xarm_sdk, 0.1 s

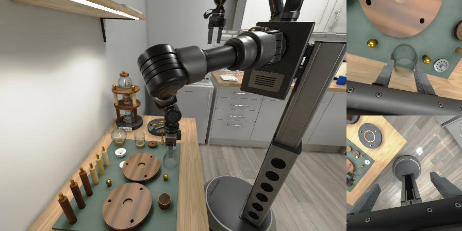R 385 -38 1326, 0 0 -100, 0 -100 0, 110. L 315 438 858, 0 0 -100, 60 -80 0, 44. Base. Camera -37 895 1361, 53 -71 -47, -79 -61 3
right.set_servo_cartesian([385.0, -37.5, 1326.3, 180.0, 0.1, 0.0])
right.set_gripper_position(850)
left.set_servo_cartesian([315.0, 437.5, 858.0, -180.0, -0.1, 37.0])
left.set_gripper_position(343)
base.move(0.0, 0.0, 0.0)

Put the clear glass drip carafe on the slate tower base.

right.set_servo_cartesian([384.8, -37.8, 1326.6, 180.0, 0.0, 0.0])
left.set_servo_cartesian([317.0, 436.6, 897.7, -180.1, 0.0, 37.1])
left.set_gripper_position(306)
